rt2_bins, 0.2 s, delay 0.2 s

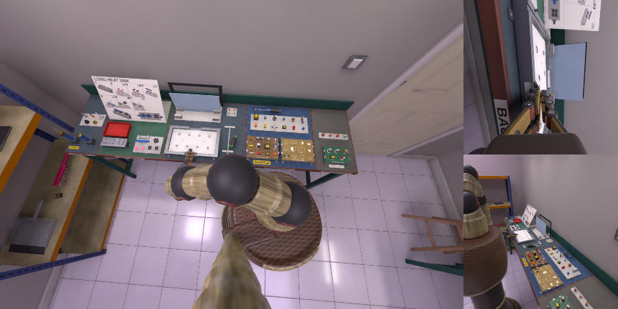R 499 316 21, 91 -32 -26, 24 -9 97, 0. Base. Camera 30 184 1049, 35 -10 -93, -27 -96 1

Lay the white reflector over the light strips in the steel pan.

0 127 127 128 128 128 128 235 128 128 128
